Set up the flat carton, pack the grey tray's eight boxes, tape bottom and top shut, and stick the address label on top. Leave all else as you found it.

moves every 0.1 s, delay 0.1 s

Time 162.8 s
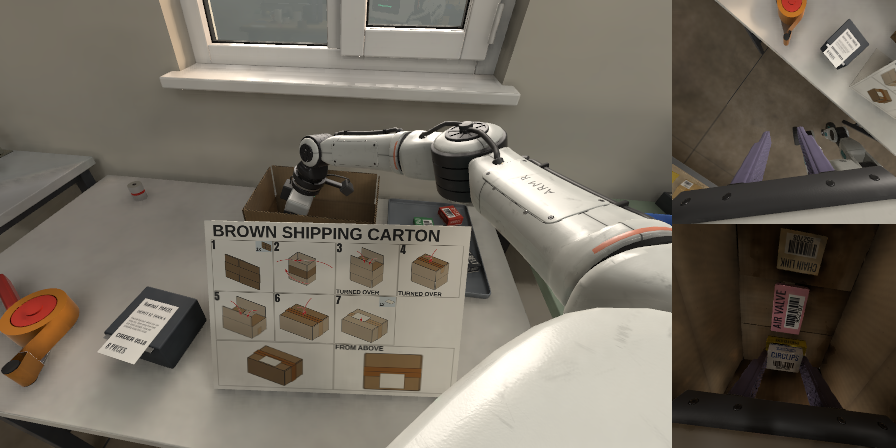C540 R470632388466594505485500401057e543547333 L396561244500600500578500562049e379521176 E462540

hold
hold
R500499500
R500495500
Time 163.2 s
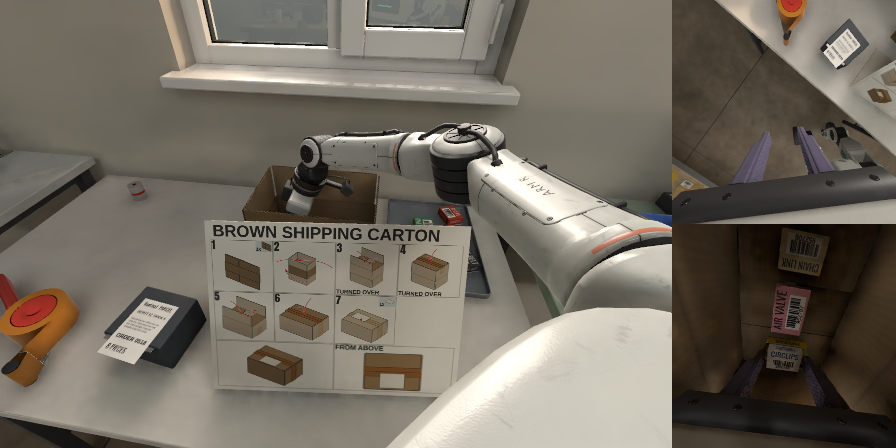C540 R470632388466594505485500401070e543547333 L396561244500600500578500562049e379521176 E462540

R500490500
R500480500
R500469500e507479502
R500459500
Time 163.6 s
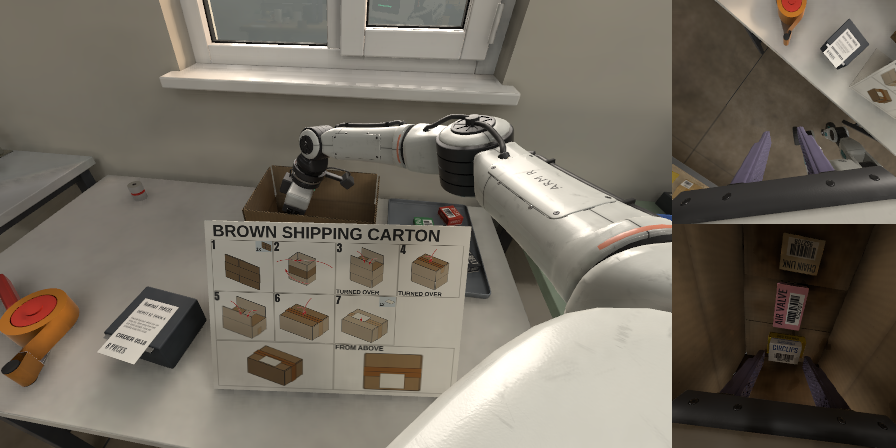C540 R470623388466594505485500401070e545541333 L396561244500600500578500562049e379521176 E462540

R501451499500500499500
R505445499500497498500
R511444498500494497500
R527452497499491496500e514476499
